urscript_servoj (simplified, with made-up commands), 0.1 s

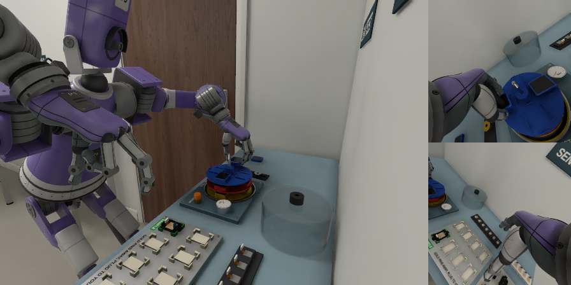R joints 97 64 -28 128 82 -97 33, 447 -230 1033, -1 0 -100, 94 35 0, 96, tips 15 -12 123, 24 105 124, 6 106 125, -10 40 67. L joints 96 71 -59 138 53 -85 66, 458 228 900, 1 1 -100, -100 -5 -1, 33, tips 15 -21 124, 23 -69 125, 7 -69 125, -11 -43 56. Torso joints 326. Base. Camera 734 -423 1193, -46 83 -31, 88 48 -2
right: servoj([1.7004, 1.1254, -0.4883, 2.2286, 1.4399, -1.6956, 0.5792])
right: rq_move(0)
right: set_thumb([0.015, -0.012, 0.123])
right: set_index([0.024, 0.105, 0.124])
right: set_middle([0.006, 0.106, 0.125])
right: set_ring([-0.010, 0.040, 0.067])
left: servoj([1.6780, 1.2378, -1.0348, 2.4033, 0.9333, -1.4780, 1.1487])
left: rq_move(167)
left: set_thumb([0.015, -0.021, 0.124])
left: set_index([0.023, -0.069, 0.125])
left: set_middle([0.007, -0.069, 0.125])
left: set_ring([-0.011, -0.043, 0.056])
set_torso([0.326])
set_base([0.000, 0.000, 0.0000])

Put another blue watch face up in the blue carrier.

right: servoj([1.6995, 1.1259, -0.4878, 2.2287, 1.4401, -1.6945, 0.5790])
right: set_index([0.023, 0.106, 0.124])
right: set_ring([-0.010, 0.040, 0.066])
left: servoj([1.6765, 1.2313, -1.0323, 2.4087, 0.9437, -1.4640, 1.1298])
left: rq_move(206)
left: set_thumb([0.016, -0.035, 0.121])
left: set_index([0.023, -0.060, 0.123])
left: set_middle([0.006, -0.062, 0.123])
